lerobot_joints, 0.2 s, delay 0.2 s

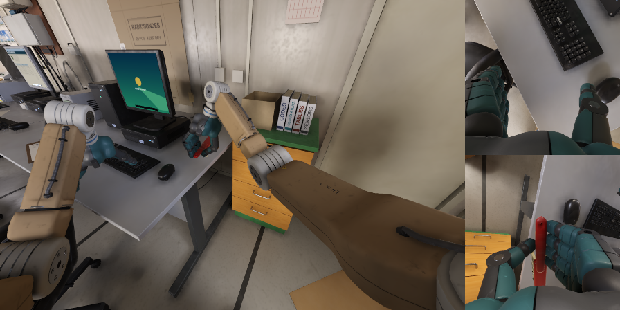R joints 75 15 53 35 -105 -39, 755 -96 146, 17 32 -93, 48 80 36, 16, tips 0 -26 180, 43 16 183, 14 16 183, -14 16 183, -43 16 183. L joints 61 18 79 5 -109 114, 751 273 140, 42 19 -89, 30 -95 -7, 156, tips 0 97 180, 43 -93 183, 14 -93 183, -14 -93 183, -43 -93 183. Torso joints 338. Head -20 33. Camera 140 -30 515, 78 -29 -55, -34 -94 0
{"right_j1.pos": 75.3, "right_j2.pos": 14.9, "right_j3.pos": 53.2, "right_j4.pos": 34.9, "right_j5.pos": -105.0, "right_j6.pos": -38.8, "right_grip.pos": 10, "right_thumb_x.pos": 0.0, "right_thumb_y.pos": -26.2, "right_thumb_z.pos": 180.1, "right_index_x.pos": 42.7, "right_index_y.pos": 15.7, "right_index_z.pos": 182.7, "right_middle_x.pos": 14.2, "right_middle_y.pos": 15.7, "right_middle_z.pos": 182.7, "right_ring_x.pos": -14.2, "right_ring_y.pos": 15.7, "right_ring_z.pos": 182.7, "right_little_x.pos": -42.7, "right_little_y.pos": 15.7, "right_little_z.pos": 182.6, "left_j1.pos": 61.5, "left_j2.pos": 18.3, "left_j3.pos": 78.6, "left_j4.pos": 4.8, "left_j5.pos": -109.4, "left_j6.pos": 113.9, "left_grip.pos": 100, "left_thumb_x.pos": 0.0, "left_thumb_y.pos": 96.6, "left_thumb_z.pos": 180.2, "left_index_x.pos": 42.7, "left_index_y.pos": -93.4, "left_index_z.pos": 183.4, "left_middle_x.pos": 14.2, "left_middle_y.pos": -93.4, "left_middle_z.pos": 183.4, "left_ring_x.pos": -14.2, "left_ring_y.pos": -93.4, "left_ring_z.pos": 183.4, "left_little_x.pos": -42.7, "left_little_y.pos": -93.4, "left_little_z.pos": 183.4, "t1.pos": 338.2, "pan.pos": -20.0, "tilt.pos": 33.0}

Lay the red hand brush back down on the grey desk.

{"right_j1.pos": 82.1, "right_j2.pos": 6.3, "right_j3.pos": 39.7, "right_j4.pos": 19.0, "right_j5.pos": -103.5, "right_j6.pos": -48.1, "right_grip.pos": 1, "right_thumb_x.pos": 0.0, "right_thumb_y.pos": -4.3, "right_thumb_z.pos": 172.4, "right_index_x.pos": 42.7, "right_index_y.pos": 5.1, "right_index_z.pos": 177.9, "right_middle_x.pos": 14.2, "right_middle_y.pos": 7.7, "right_middle_z.pos": 179.7, "right_ring_x.pos": -14.2, "right_ring_y.pos": 7.2, "right_ring_z.pos": 179.7, "right_little_x.pos": -42.7, "right_little_y.pos": 4.7, "right_little_z.pos": 177.7, "left_j1.pos": 61.5, "left_j2.pos": 18.3, "left_j3.pos": 78.6, "left_j4.pos": 4.9, "left_j5.pos": -109.4, "left_j6.pos": 113.9, "left_grip.pos": 100, "left_thumb_x.pos": 0.0, "left_thumb_y.pos": 96.6, "left_thumb_z.pos": 180.2, "left_index_x.pos": 42.7, "left_index_y.pos": -93.4, "left_index_z.pos": 183.4, "left_middle_x.pos": 14.2, "left_middle_y.pos": -93.4, "left_middle_z.pos": 183.4, "left_ring_x.pos": -14.2, "left_ring_y.pos": -93.4, "left_ring_z.pos": 183.4, "left_little_x.pos": -42.7, "left_little_y.pos": -93.4, "left_little_z.pos": 183.4, "t1.pos": 338.3, "pan.pos": -20.0, "tilt.pos": 33.0}
